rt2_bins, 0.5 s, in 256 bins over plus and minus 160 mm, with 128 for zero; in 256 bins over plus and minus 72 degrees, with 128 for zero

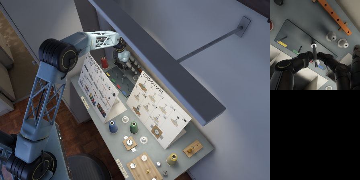R 714 462 959, 5 -4 -100, 72 -69 6, 7, tips 0 -16 175, 30 107 171, 0 15 179, -30 107 171. Base. Camera 419 -376 1982, 23 51 -83, 90 -44 -2

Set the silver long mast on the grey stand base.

0 128 129 128 128 128 37 255 128 128 128 128 128 128 128 126 127 128 128 128 128 128 128
